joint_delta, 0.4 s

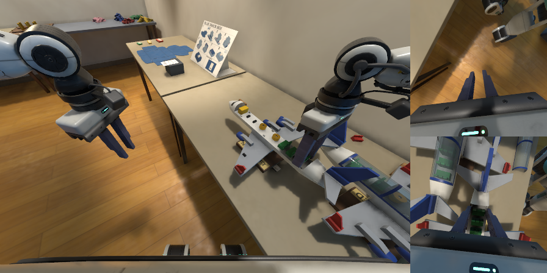R joints 114 59 -109 115 -75 96 -157, 367 -292 128, -15 -9 -98, -50 86 0, 46. L joints 119 55 -111 119 106 -85 136, 386 234 143, 0 0 -100, -97 25 0, 23. Torso joints 268. Base. Head 0 49. Camera 148 0 474, 66 0 -75, 0 -100 0

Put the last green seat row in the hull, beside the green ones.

R513499512495515519500499 B500500500 E500500
